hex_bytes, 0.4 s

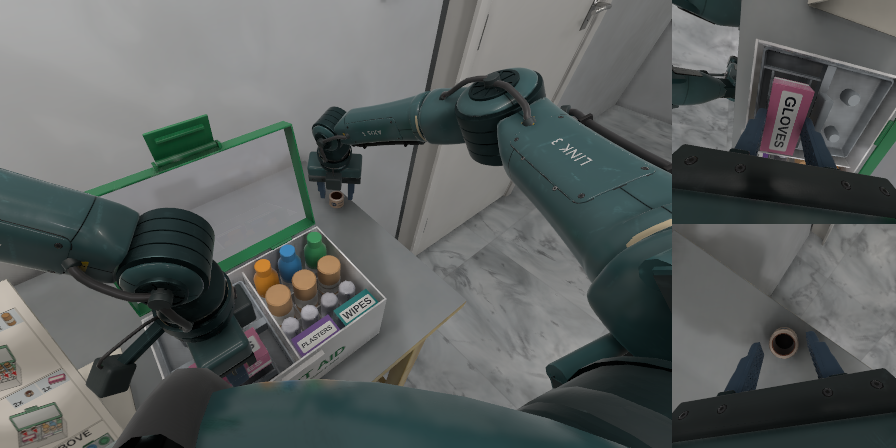R 2 517 580, 3 97 25, 100 -1 -10, 54. L -133 413 153, -1 100 -1, -60 0 80, 42. Base. Head -22 47. Camera 553, 0 73 68, 100 0 0

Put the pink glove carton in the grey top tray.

7EE8028558008008008147FF7F7932800800800A86800800800800800
